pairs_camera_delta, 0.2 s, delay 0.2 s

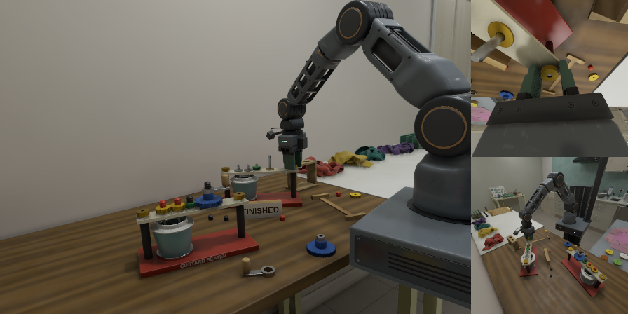R 195 25 1024, 6 98 19, 64 -19 74, 34. Base. Camera 365, -6 -98 -19

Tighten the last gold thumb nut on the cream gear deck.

position x=+0 y=+0 z=+0 rotation rx=+0.1 ry=+0.1 rz=-0.1 grip=-16 | base forward=+0 left=+0 turn_left=+0.0
